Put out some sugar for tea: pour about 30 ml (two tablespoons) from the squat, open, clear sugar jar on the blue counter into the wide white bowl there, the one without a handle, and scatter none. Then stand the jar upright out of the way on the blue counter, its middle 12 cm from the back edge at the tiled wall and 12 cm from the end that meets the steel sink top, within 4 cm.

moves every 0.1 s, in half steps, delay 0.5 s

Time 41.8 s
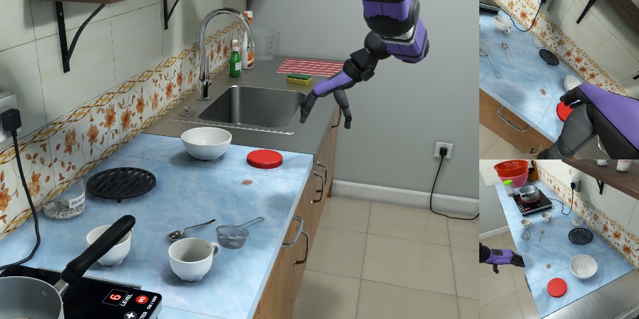C525 R556620571500600501403500526093t515490622i521603619m504605623r487605619l472601598e573542505

hold
Rt500498500i500502499
Rt500491498i500510495m500506497r500503499
Rt499483493i500517490m500511493r500507496l499506496
Rt500478487i500521484m500518487r500519488l498513490
Rt500481485i500517485m500517486r500520485l497519482
Rt499490490i500511489r500516487l497517482
Rt500496495m500510492r500507493
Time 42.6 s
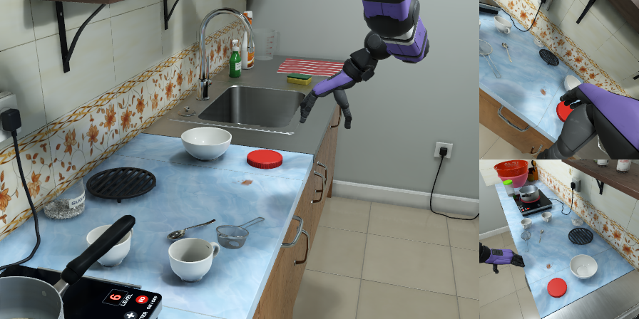C525 R556620571500600501403500526093t515489622i521605619m504605623r487605619l472601598e573542505

Rt501499498r500506494
hold
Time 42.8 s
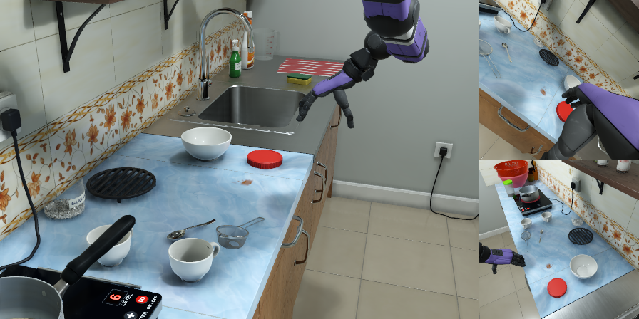C525 R556620571500600501403500526093t514478618i521616613m504613618r487610617l471605596e573542505

R498500501
R491500504498502501500
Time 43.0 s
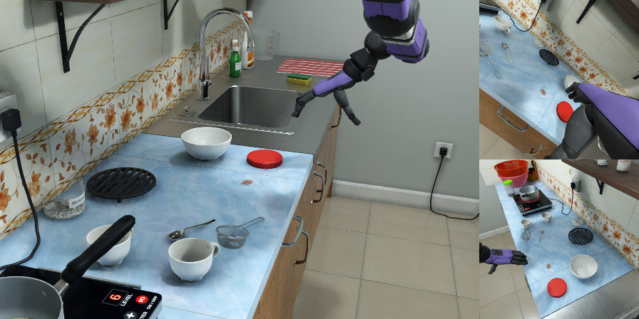C525 R556620571500600501403500526093t514464607i521629601m504626608r487627605l469620582e573542505

R477502508498506501500
R464504512496508502500
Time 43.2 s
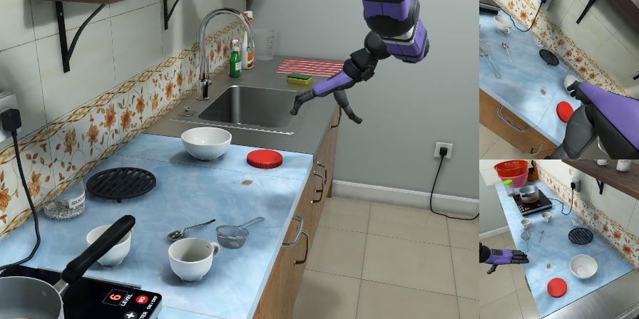C525 R556620571500600501403500526093t514463606i521630599m504630605r487629603l468624577e573542505

R447504515495512502500
R432504520493516503500
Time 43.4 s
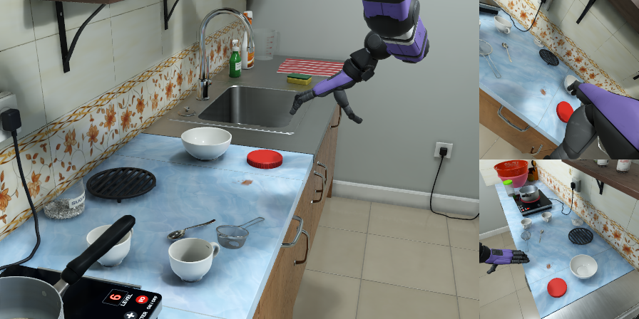C525 R556620571500600501403500526093t515463605i521631599m504632603r487632599l468624577e573542505

R417506520492518506500
R406504520492520506500
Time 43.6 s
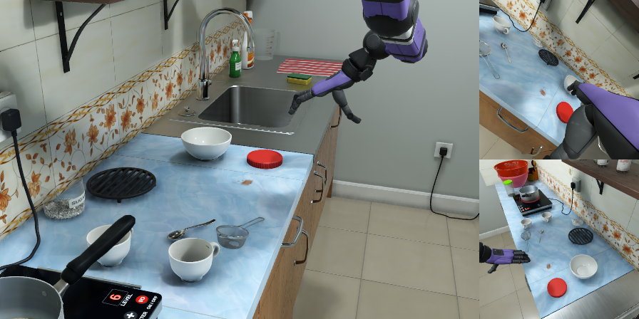C525 R555620572499600500404500527093t516463605i521631599m504632603r487633599l468624576e572541505

R393502520493524508500
R379502513492526510500
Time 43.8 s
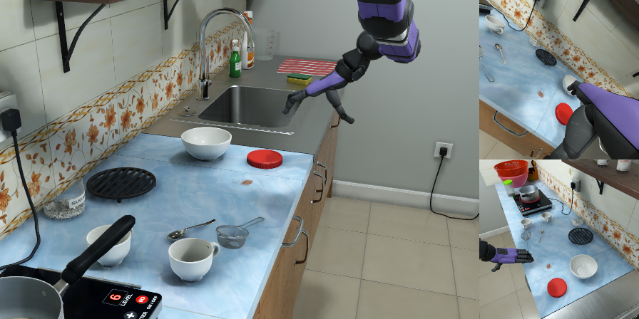C525 R550620573499600498405499530093t516463605i521631599m504632603r487633599l468624576e570542505

R371498510490526511500
R362496505489528514500
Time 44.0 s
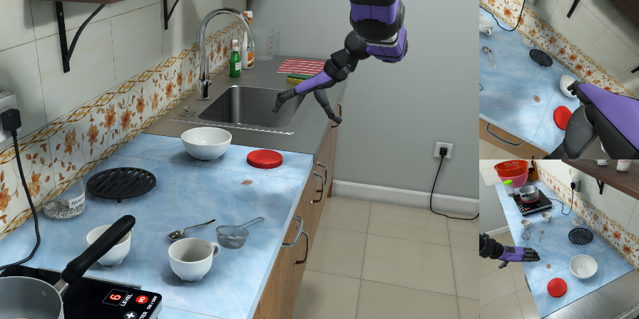C525 R542621575497600495407499537093t516463605i521631599m504632603r487633599l468624576e566544505

R356492497488530516500
R353488485488530518500
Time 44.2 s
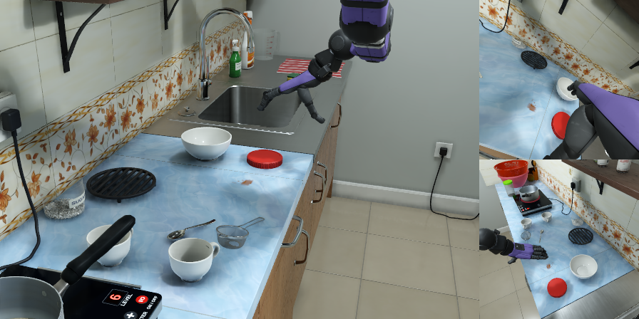C525 R531621577494600492410498544093t516463605i521631599m504632603r487633599l468624576e561545505

R351484477487530521500
R351482466486530524500
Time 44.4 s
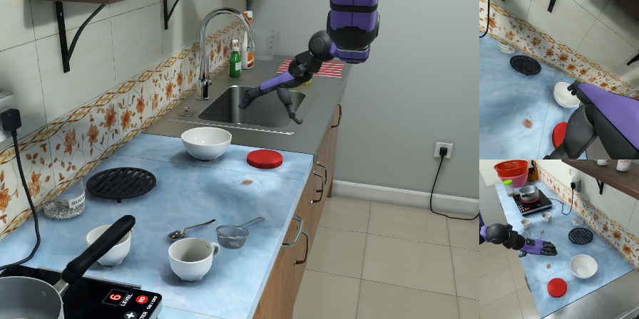C525 R518621578489599489415497553093t516463605i521631599m504632603r487633599l468624576e555548504

R357476459487528525500
R363472450486526528500
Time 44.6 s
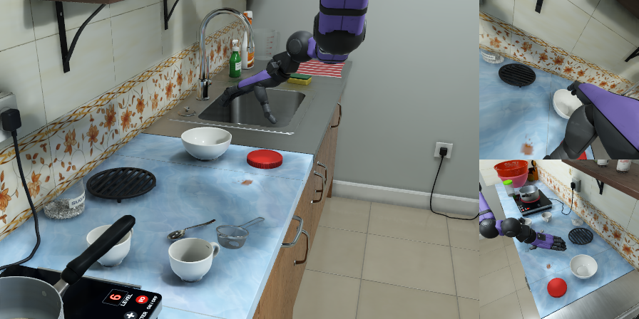C525 R502620579483597485422495562093t516463605i521631599m504632603r487633599l468624576e548550502

R372468444484526529500
R383464439484524529500
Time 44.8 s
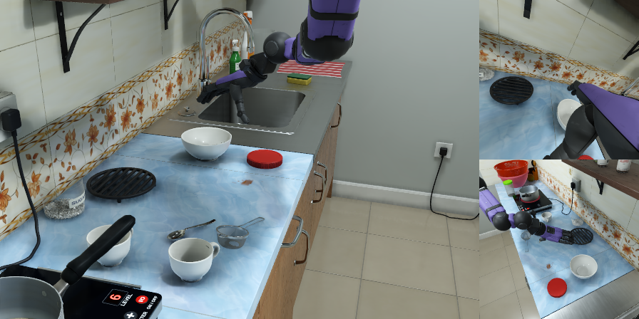C525 R481618576472594482431493572093t516463605i521631599m504632603r487633599l468624576e539553496

R394464436484520529500
R407464434484518527500
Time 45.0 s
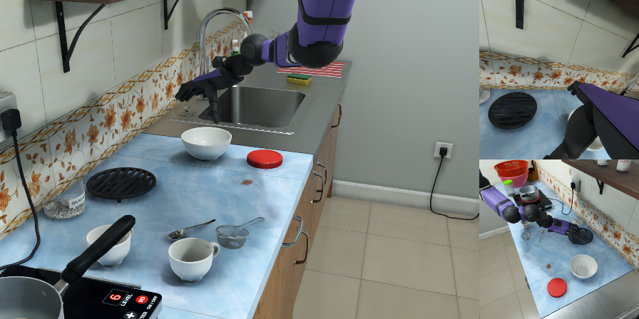C525 R469616573464591481438492578093t516463605i521631599m504632603r487633599l468624576e536554494

R418462434484516527500
R430464437485514526500
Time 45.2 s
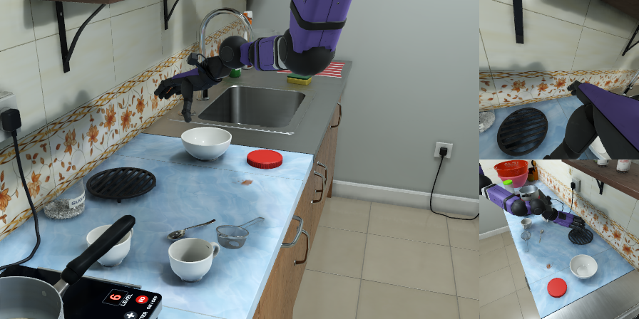C525 R454613567453586480447491584093t516463605i521631599m504632603r487633599l468624576e532556488

R442466440486512524500
R452468447487510521500
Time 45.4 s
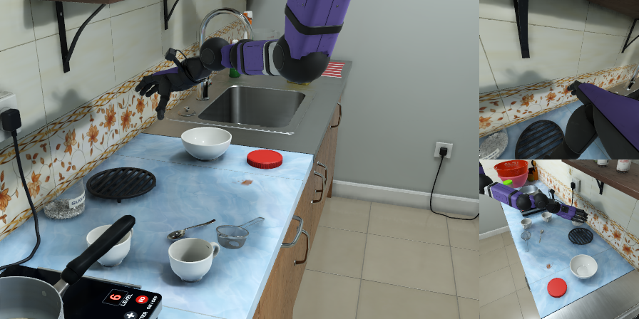C525 R441608560443579479455491589093t516463605i521631599m504632603r487633599l468624576e529558482

R462474455488506518500
R473480464489504514500
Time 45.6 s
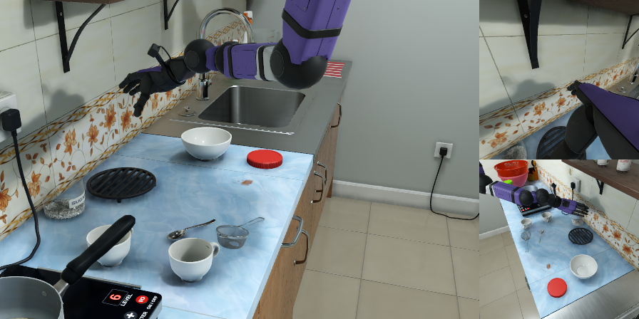C525 R431604553434572478462493592093t516463605i521631599m504632603r487633599l468624576e528560477

R481482473492504510500
R487488482494502507500
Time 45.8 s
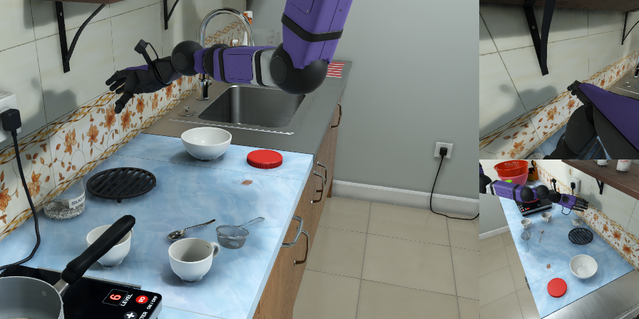C525 R422599544425562478468495595093t516463605i521631599m504632603r487633599l468624576e527561471

R494496492
hold
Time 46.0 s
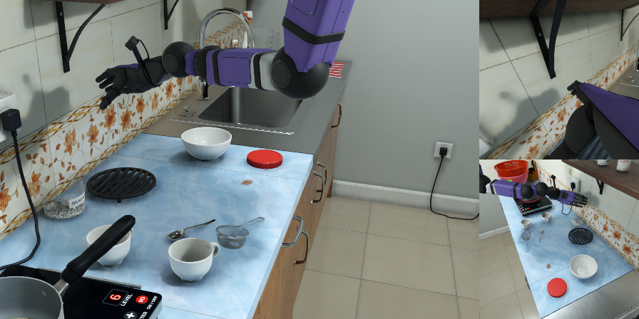C525 R418596539420556477471497596093t516463605i521631599m504632603r487633599l468624576e528562468

hold
R500500500
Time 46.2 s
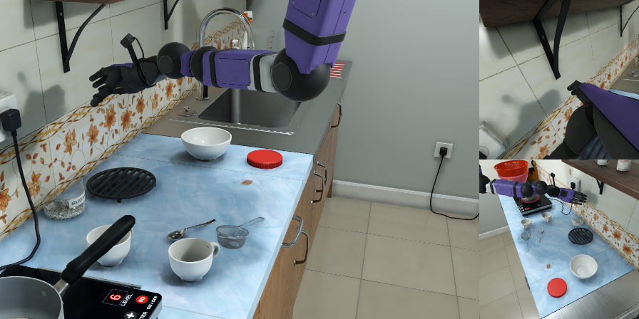C525 R416594536418552476472499596093t516463605i521631599m504632603r487633599l468624576e528562468

hold
R500502500
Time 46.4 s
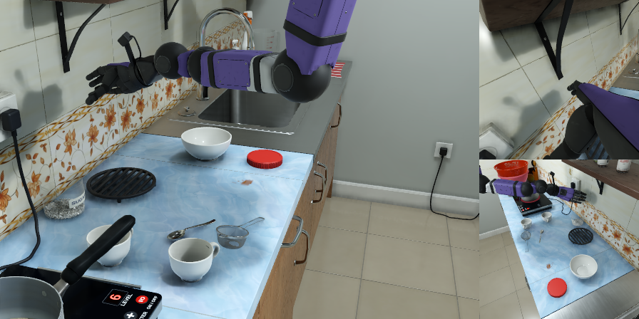C525 R415593535417550476473500596093t516463605i521631599m504632603r487633599l468624576e528562467

R500510500e500510500
R500522500e500522500
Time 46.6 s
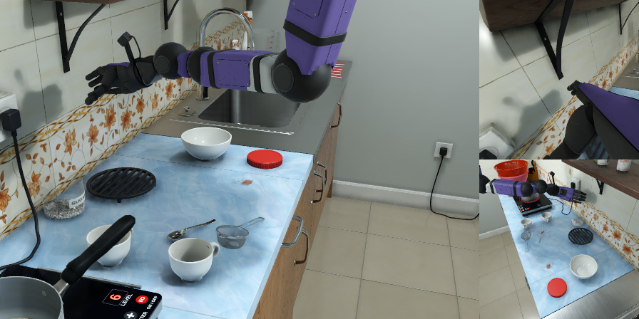C525 R415593535417550476473500596093t516463605i521631599m504632603r487633599l468624576e528562467

R500532500e502534499
R500540500e500540500
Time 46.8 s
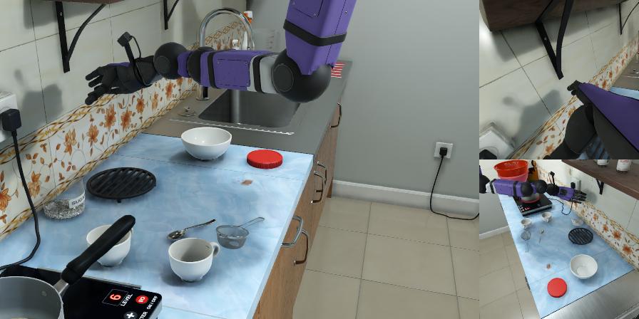C525 R415593535417550476472500596093t516463605i521631599m504632603r487633599l468624576e528562467

R500548500e500542500
R500550500e500542500
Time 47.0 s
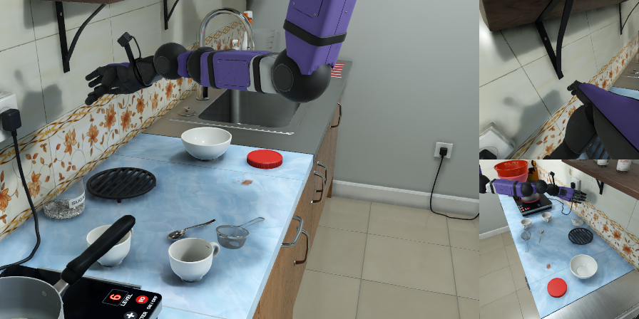C525 R414594535417550476472500596093t516463605i521631599m504632603r487633599l468624576e528563467

R500548500e500542500
R500544500e500542500
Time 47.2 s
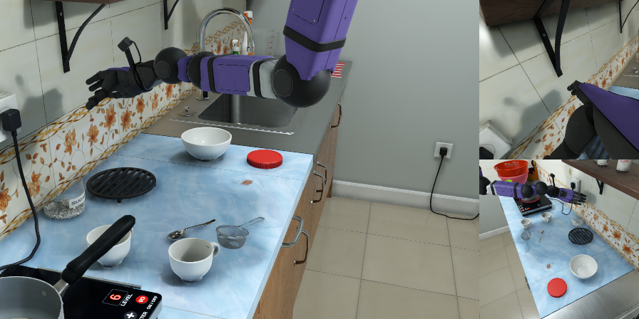C525 R414597535417550476472500596093t516463605i521631599m504632603r487633599l468624576e528566467

R500542500e500542500
R500542500e500542500
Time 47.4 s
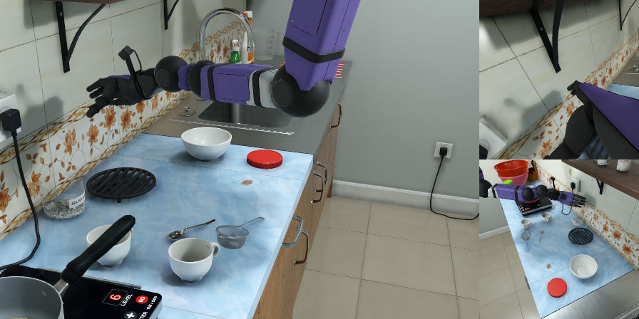C525 R415601535417550476472500596093t516463605i521631599m504632603r487633599l468624576e528569467

R500540500e501542497
R500540500e501542497
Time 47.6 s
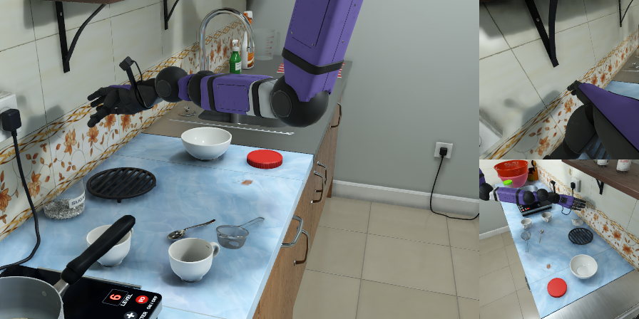C525 R414607535417550476472500596093t516463605i521631599m504632603r487633599l468624576e528573467

R500542500e502542499
R500542500e500542500
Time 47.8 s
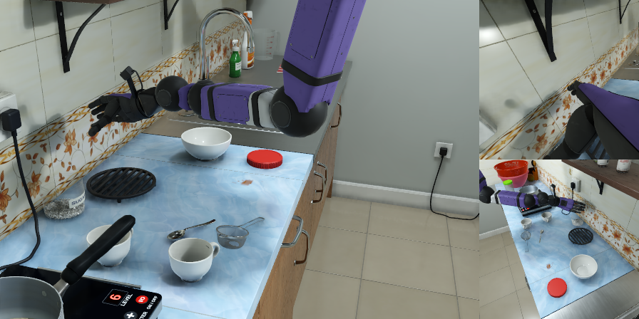C525 R415612535417550476472500596093t516463605i521631599m504632603r487633599l468624576e528578467

R500542500e500542500
R500540500e502542499
